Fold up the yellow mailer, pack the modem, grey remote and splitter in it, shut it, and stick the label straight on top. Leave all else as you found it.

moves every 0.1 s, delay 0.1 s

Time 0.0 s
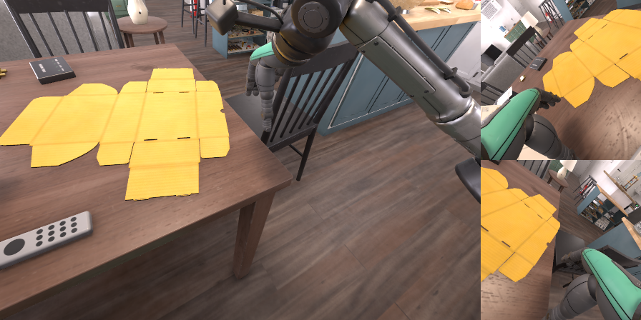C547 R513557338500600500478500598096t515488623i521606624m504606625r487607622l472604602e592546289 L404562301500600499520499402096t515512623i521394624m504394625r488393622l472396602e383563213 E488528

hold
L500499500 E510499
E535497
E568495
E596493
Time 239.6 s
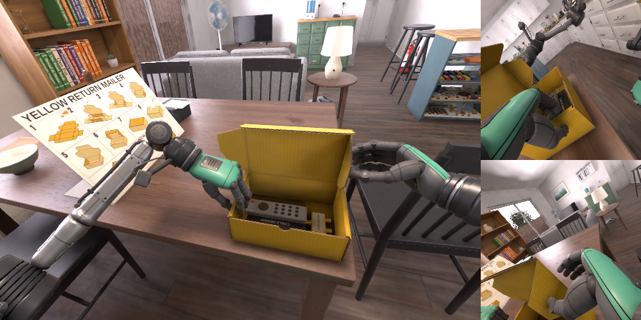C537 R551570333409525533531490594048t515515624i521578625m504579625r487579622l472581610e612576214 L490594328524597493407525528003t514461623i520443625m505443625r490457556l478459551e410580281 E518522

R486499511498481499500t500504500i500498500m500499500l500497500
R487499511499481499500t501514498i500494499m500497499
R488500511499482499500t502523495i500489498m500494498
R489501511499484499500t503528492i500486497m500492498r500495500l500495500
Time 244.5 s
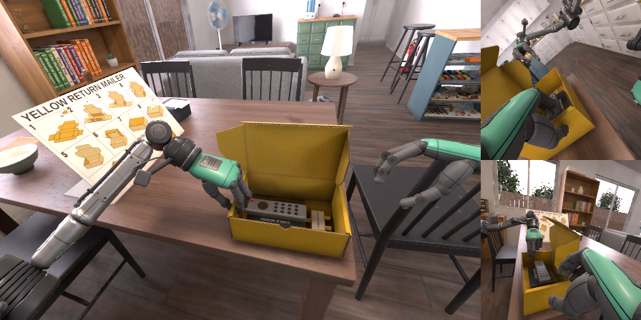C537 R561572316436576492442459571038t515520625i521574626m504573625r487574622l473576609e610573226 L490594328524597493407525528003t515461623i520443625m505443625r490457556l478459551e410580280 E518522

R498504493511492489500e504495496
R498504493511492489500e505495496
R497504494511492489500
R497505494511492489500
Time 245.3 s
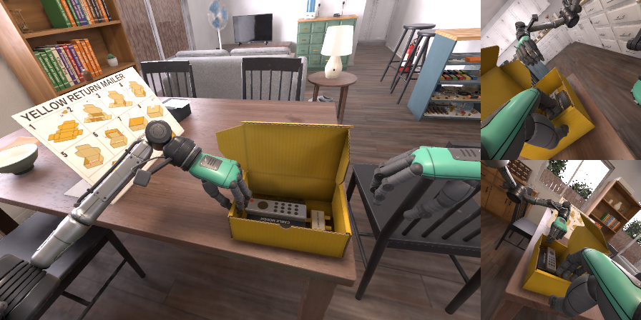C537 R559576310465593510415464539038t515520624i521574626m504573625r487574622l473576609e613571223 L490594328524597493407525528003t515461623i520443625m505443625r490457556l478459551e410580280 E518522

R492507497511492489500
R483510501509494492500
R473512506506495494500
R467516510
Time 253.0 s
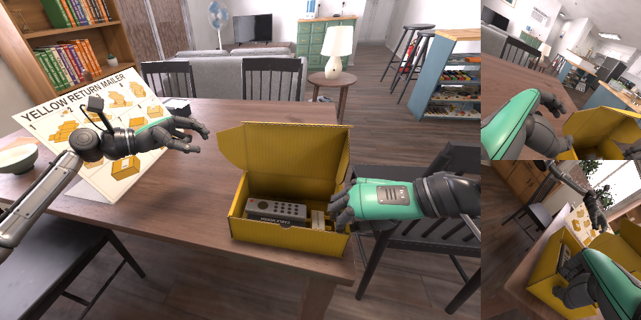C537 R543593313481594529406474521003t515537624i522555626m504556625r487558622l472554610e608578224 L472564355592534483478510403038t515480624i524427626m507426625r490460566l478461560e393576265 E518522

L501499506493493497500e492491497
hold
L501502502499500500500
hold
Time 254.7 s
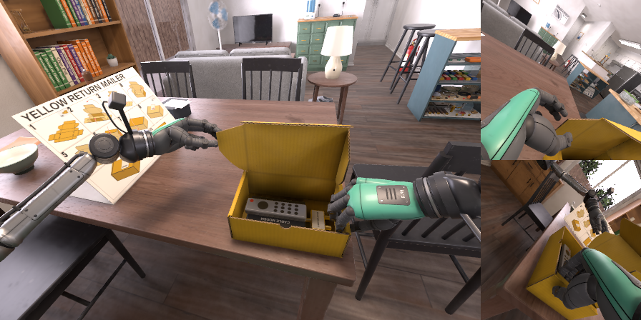C537 R543593313481594529406474521003t515537624i522555626m504556625r487558622l472554610e608578224 L481565357595528490490499400026t515475624i524434626m507433625r490460566l478461560e391573266 E518522

L513506501500499500500t500496500i500506500m500505500
L505503500500498500500t500496500i500506500m500505500
L501502500499497500500t500496500i500506500m500505500
L500502501499497500500t500496500i500506500m500505500
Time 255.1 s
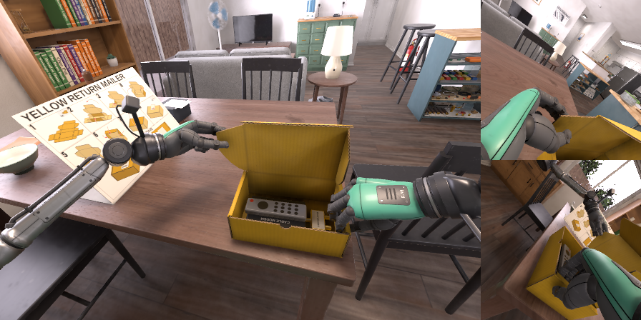C537 R543592313481594529406474521003t515537624i522555626m504556625r487558622l472554610e608578224 L486566356596528492492499400017t515471624i524439626m507438625r490460566l478461560e392573268 E518522

L500502501500497500500t499496500i500507500m500505500
L500501501500496500500t499496500i499507499m500505500
L500502500498493500500t500496500m500505500
L501502498497489500500t500495500i499502499m500505500
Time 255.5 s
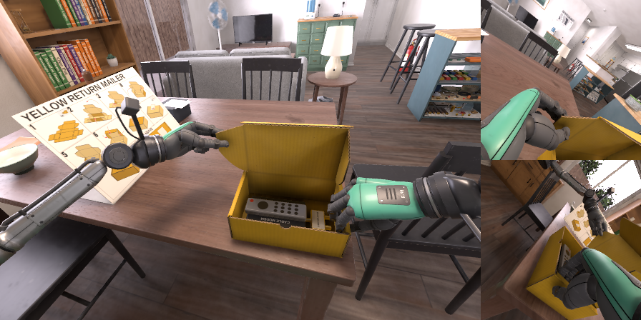C537 R543593313481594529406474521003t515537624i522555626m504556625r487558622l472554610e608578224 L486567356596528497497499400005t515466624i524447626m507444625r490460566l478461560e390572266 E518522

L502502497497487500500t500495500e493493494
L503501496497487500500t500496498i500502499m499503498
L503501496496488501500t502486495i498508497m499509495r500499498l500500498
L504501496496489501500t504477490i497513495m498514492r500500497l501500497
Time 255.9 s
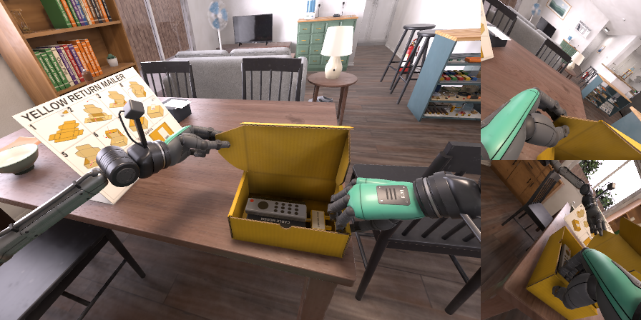C537 R543593313481594529406474521003t515537624i522554626m504556625r487558622l472554610e608578224 L486567354595529514516494402000t514462624i524449625m506446626r490460566l478461560e388570263 E518522

L504500495496489501500t504475488i496513494m498515491r500500497
L505500494495489501500t505475489i496513494m500516491r500500497l501499497
L507500494496489501500m500516491r500500497
L509500493497490501500i499514494r500500497l501499498
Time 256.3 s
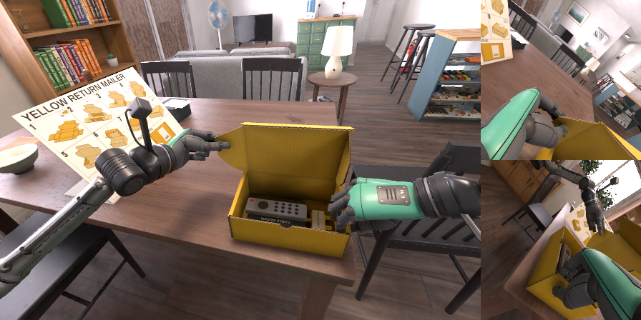C537 R543593313481594529406475521003t515537624i522554626m504556625r487558622l472554610e608578224 L487566352591531528533490406000t512460623i520450625m506446626r490460562l479460556e393580261 E518522

L511501493496490501500r500500497l500500498
L512502494496490501500
L512502494498490501500i497513494r500499497l500500498
L512503494499490501500
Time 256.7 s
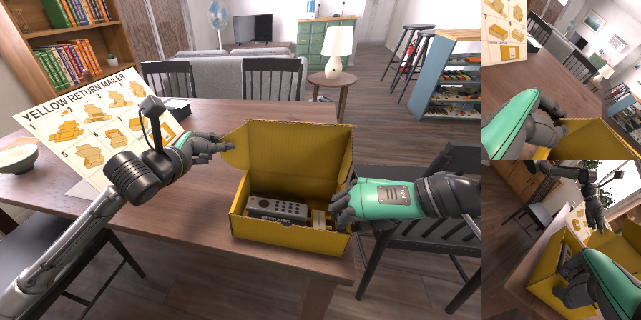C537 R543593313481594529406475522003t515537624i522554626m504556625r487558622l471553610e608578224 L489565349585534541547487413000t514461624i524450625m506447625r490460559l479460553e401587262 E518522

L513502494499491501500e520511508
L513502494499491501500r499499499l500499499e520509509
L513503496499491501500
L513503497499492501500t505474488m499513493r499499499l500499499
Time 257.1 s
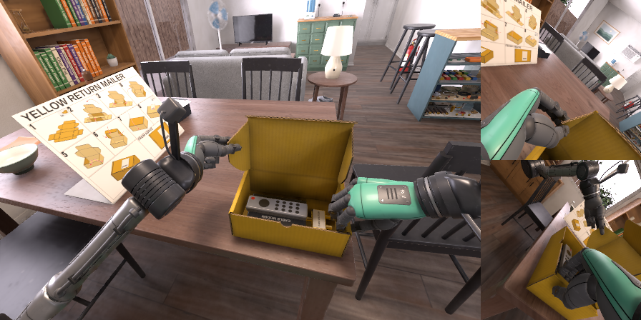C537 R543592313481594529406475522003t515537624i522554626m504556625r487558622l471553610e608578224 L492565346577534554560488421000t515462624i524450625m506449625r490458557l479459552e408592264 E518522

L514503498499493501500
L513503498499494501500t503480492i497510496m500510495
L508504500498501500500t501492498i499503499m503505498
L502504503498509500500t500500499i500499500m503500500
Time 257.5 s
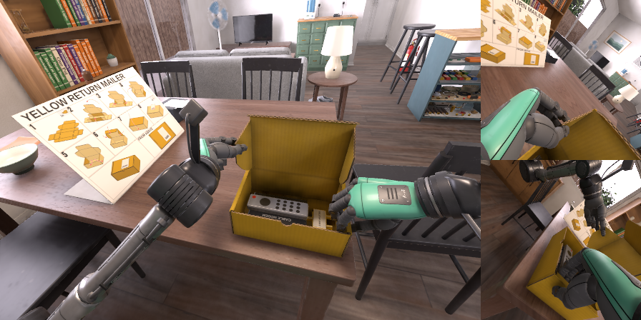C537 R544592313481594529406475522003t515537624i522554626m504556625r487557622l471552610e608578224 L495565345570535562569489428000t515462624i524449626m503448625r490458556l478459551e417595267 E518522

L497503504498512500500t500501500i500499500m501499500
L495502505499512499500t500499499i500501499m501500499e476489494
L494502505500513499500t500499500i500501499m501500499e473486492
L494503505501515499500t500503500i499498499m501497499e472484490
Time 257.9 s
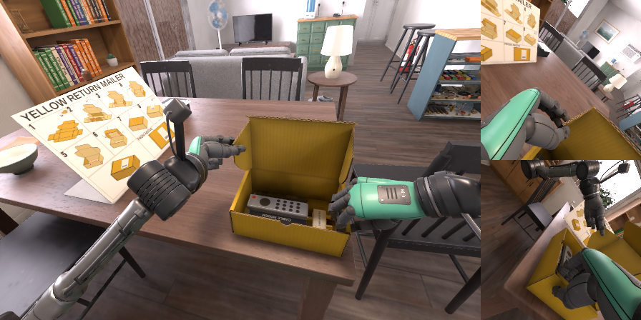C537 R543592313481594529406474522003t515537624i522555626m504556625r487557622l471552610e608578224 L493565346579535550557488419003t515464624i525447626m506446626r490458556l478459551e410592265 E518522

L493502505501515499500t500510500i500487500m500489499r500500503l500501501
L491502505502514498500t500504500i500493499m500494499r500501504l501503503
L487504501504514498500t500506500i499490499m500493500l501502505
L481506496506513498500t500508500i499491499m500491500r500501506
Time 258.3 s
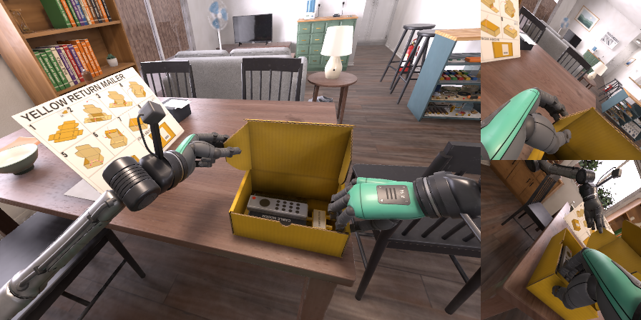C537 R543593313481594529406474522003t515537624i522555626m504556625r487557622l471552610e608578224 L490566346589531533537489408018t515470624i524437625m506437625r490459559l479461553e398585261 E518522

L477504493506510499500t500513500i499488500m500484500l500500503
L476503493504508499500t500513500i500489501m500486500r500501505
L476502493502507500500t500507500m500493500r500500502l500500502
L477502493500505500500t500503500r500500502e478466481
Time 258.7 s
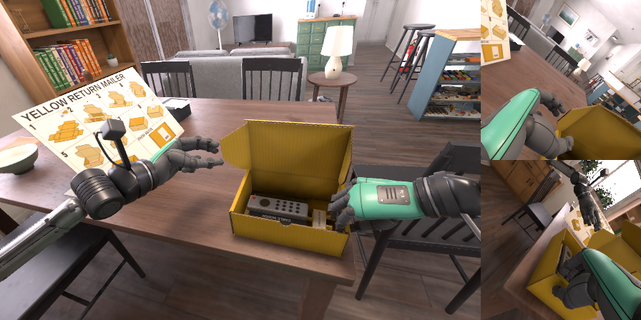C537 R543593313481594529406474522003t515537624i522555626m504556625r487557622l471552610e608578224 L480567342594527521523496403046t515483624i523424625m506421625r490460565l478461557e385574250 E518522

L486502496l501500502
L496502500500501500500
hold
hold
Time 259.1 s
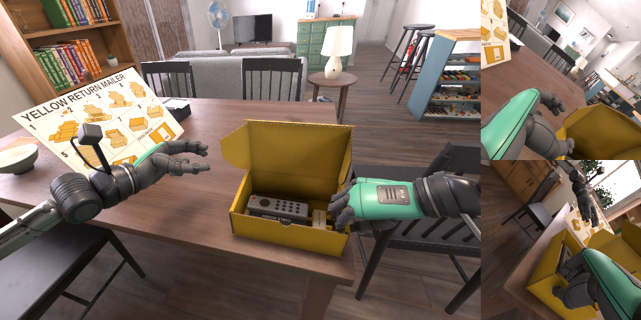C537 R543593313481594529406474522003t515537624i522555626m504556625r487557622l471552610e608578224 L476567340595527518519496402048t515485624i524422626m506421625r490460566l479461559e379565245 E518522

hold
Le505512498
Le511524495
Le515531494
L501501502499500500500e518532495
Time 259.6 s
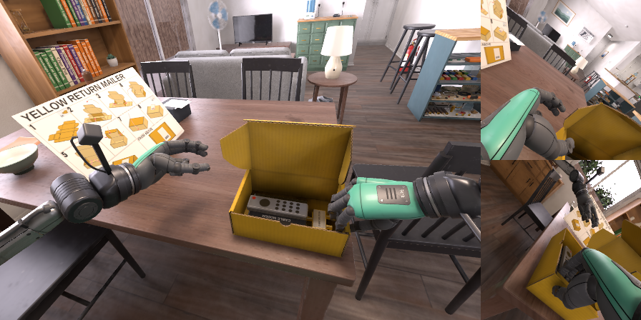C537 R543593313481594529406475522003t515537624i522555626m504556625r487557622l471552610e608578224 L475567340594527518520496402048t515485624i524422626m506421625r490460566l479461559e381570244 E518522

Le522534495
L501501502e524532495
Le516521497
hold
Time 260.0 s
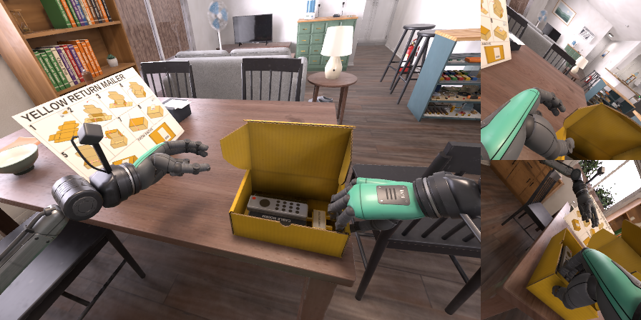C537 R543593313481594529406475522003t515537624i522555626m504556625r487557622l471552610e608578224 L475567340594528518520496402048t515485624i524422626m506421625r490460566l479461559e391584242 E518522

hold
hold
L500504518502506499500
L499506534504511499500
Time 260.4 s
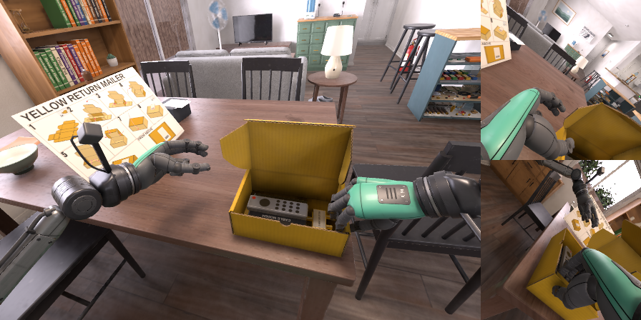C537 R543592313481594529406475522003t515537624i522555626m504556625r487557622l471552610e608578224 L475567340594528518520496402048t515485624i524422626m506421625r490460566l479461559e392585242 E518522

L496507543505512499500e499486536
L496506542506511498500
L505504536505510498500
L515504529503507499500
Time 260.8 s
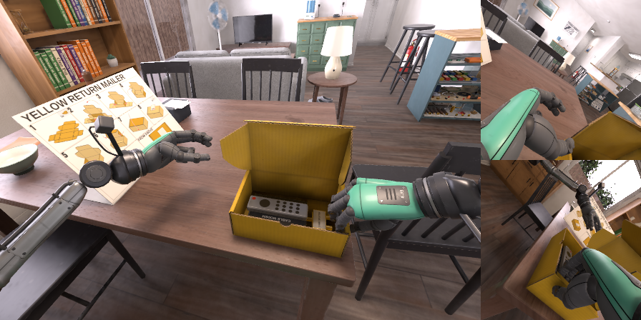C537 R543593313481594529406475522003t515537624i522555626m504556625r487557622l471552610e608578224 L474569355597524504503503400048t515485624i524422626m506421625r490460566l479461559e392581256 E518522

L526502519502504500500
L531502508501500500500
L522503493501492500500
L510504481503487498500
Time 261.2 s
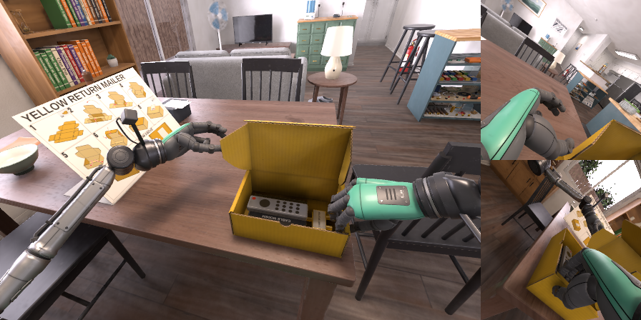C537 R543593313481594529406475522003t515537624i522555626m504556625r487557622l471552610e608578224 L484570362597523498496507400048t515485624i524422626m506421625r490460566l479461559e401584267 E518522

L507502478504493498500e485498480
L510502483502501499500e492497491
L513503490501509501500e496493505
L515502495500515502500t501503501e503495514
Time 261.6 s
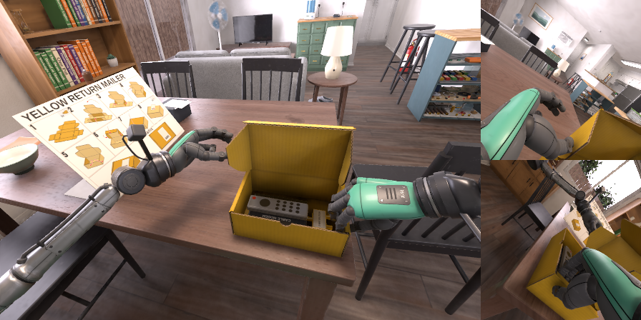C537 R543593313481594529406475522003t515537624i522555626m504556625r487557622l471552610e608578224 L488570354597521508506511401046t515483624i524422626m506421625r490460566l479461559e395583260 E518522

L516501499499518502500e513502519
L517500501499519502500t500504501
L518500501499518502500t501504500
L518500502499518503500t501500500i500503500m500502501
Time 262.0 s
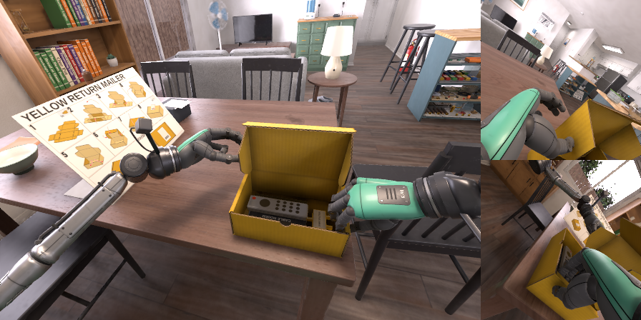C537 R543593313481594529406475522003t515537624i522555626m504556625r487557622l471552610e608578224 L494570352596524484481510402047t515484625i524422626m506421625r490460566l479461559e400583267 E518522

L517501503499518503500t501495499i500502500m500501500r500500499
L516501504499518502500t501486498i500506499m500505499r500500497l500499498
L516501504499518502500t501476495i499511498m500510497l501500497
L515501504500516502500t502472492i499514497m500513496r500500497l501500497
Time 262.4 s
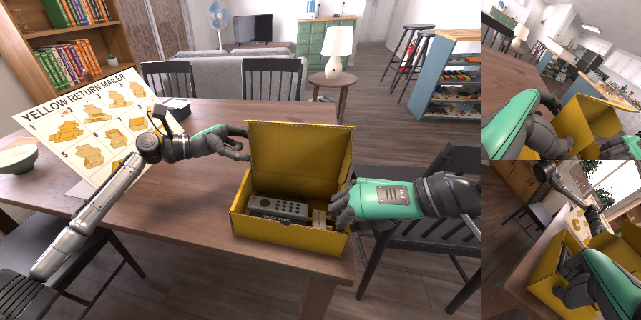C537 R543593313481594529406475522003t515537624i522555626m504556625r487557622l471552610e608578224 L500570351588526461458509410044t515482624i524424626m506422625r490460566l479461559e411583278 E518522

L512501503500509501500t502485496i499510498m500506498r500500497l501500498
L508501501500502500500t501490497i499511498m500506499r500500497l500500498
L505501500500498500500t501493499i500509499r500500497l500500498
L505501500500497500500t501492498i500509499m500505500r500500497l500499498
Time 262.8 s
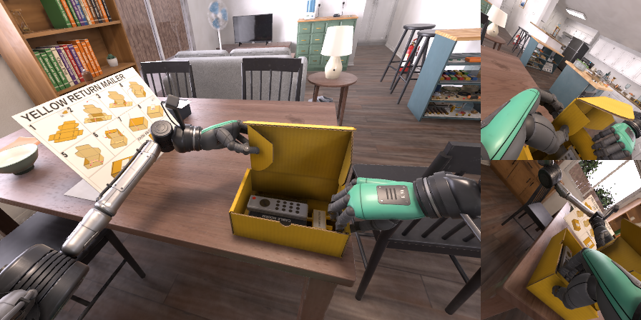C537 R543593313481594529406475522003t515537624i522555626m504556625r487557622l471552610e608578224 L505570351579528445442508419013t516463620i523435623m506434622r490460562l479461555e418581285 E518522

L505501500500497500500t502489497i500507499m500505500
L505502501500496500500t502488496i499507498m500506499r500499498l500499498
L505502501499494500500t502487496i499508498m500506499r500499498
L506502501499491500500t502486495i499509497m500506498l500499498
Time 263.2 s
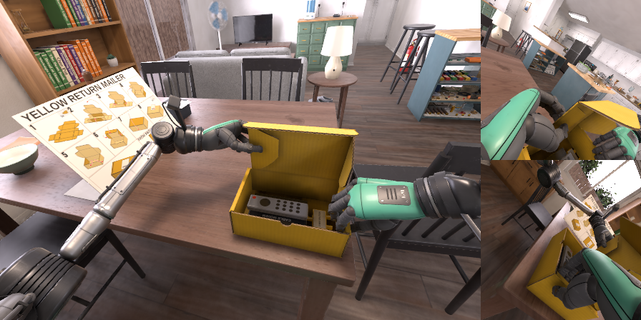C537 R544593313481594529406475522003t515537624i522555626m504556625r487557622l471552610e608578224 L506570351581528448444509417004t516460620i523441623m506440622r490460559l479460553e418582284 E518522

L506503501500490499500t502485494i499510497m499506498r500499498
L506503500500490499500i499510497m499507497l500499499
L505503500499493500500r500499499
Lt502487495r500498499
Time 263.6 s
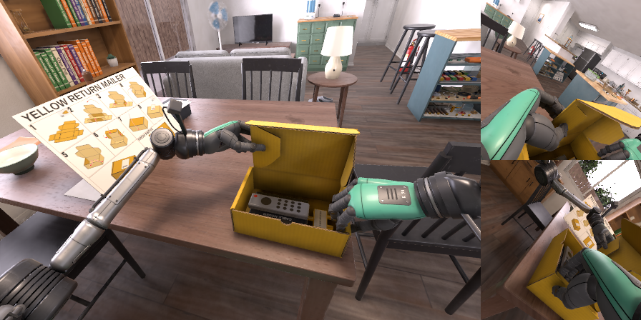C537 R544593313481594529406475522003t515537624i522555626m504556625r488557622l471552610e608578224 L508569352588527461457509410002t515458621i523441623m506441622r490458557l478459551e414584280 E518522

Lt501489497i498509498m500507498
Lt501491498i498508498m500506498
Lt501493498i499507498m500505498
L504503499t501497499i500503499m500503498
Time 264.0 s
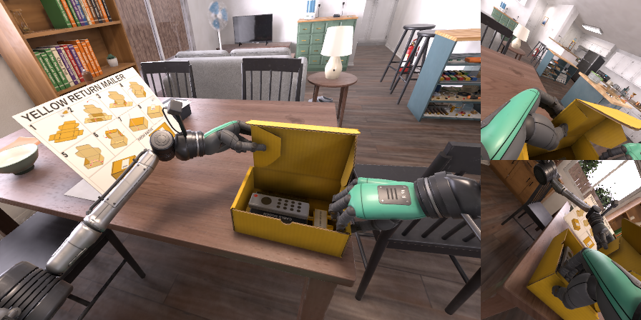C537 R544593313482594529406475522003t515537624i522555626m504556625r488557622l471551610e608578224 L508569352589526463459509409002t515459622i523442624m506441623r490457556l478458551e414584280 E518522

L504503499500501500500t501499500i500501500m500501500
L504503501501503500500t500499500
L503502503502506500500t500499500i499500500m500499501
R499515501 L502502503502508500500t500500499i500499500m500499500
